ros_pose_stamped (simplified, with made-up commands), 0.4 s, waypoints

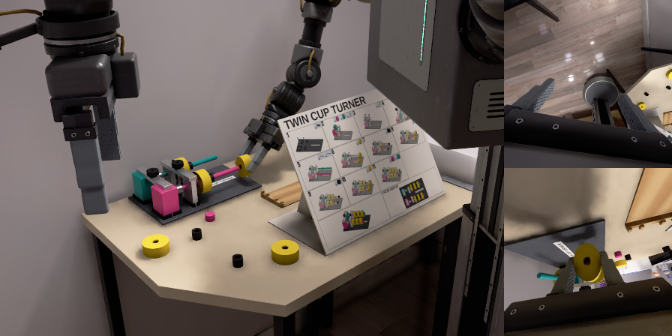R 345 -487 60, 61 36 -71, -51 86 0, 40. L 560 332 439, 0 0 -100, 0 -100 0, 110. Camera 466 846 668, -9 -90 -42, -99 12 -4
right_pose: {position: {x: 0.3453, y: -0.4868, z: 0.0603}, orientation: {x: -0.244, y: 0.891, z: 0.104, w: 0.370}}
right_gripper: {position: 0.0400}
left_pose: {position: {x: 0.5601, y: 0.3325, z: 0.4391}, orientation: {x: 1.000, y: 0.000, z: 0.000, w: 0.000}}
left_gripper: {position: 0.1100}

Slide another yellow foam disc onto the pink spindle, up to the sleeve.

right_pose: {position: {x: 0.3516, y: -0.4821, z: 0.0597}, orientation: {x: -0.244, y: 0.891, z: 0.104, w: 0.369}}
right_gripper: {position: 0.0361}
left_pose: {position: {x: 0.5606, y: 0.3324, z: 0.4389}, orientation: {x: 1.000, y: 0.001, z: 0.000, w: 0.000}}
